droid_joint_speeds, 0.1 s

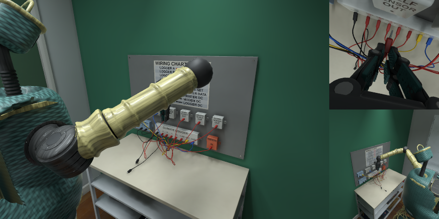R joints 118 31 57 97 -74 -67 57, 804 -105 285, 12 0 -99, 1 -100 0, 11. Torso joints 713. Camera -180 -747 766, 79 52 -34, 54 -84 -2

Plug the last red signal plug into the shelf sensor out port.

[-0.01, -0.05, 0.00, -0.08, 0.03, -0.01, 0.02, 0.95, 0.000]
